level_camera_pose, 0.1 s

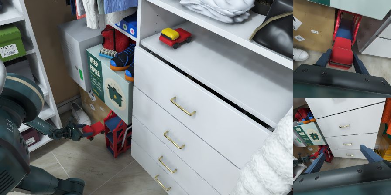R -46 777 257, 47 25 85, 87 0 -49, 110. L -291 1120 855, 67 50 55, 64 0 -77, 66. Camera 1508, 5 69 72, 100 -7 0
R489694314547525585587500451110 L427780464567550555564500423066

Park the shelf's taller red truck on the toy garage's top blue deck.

L428780464567549556564500423056
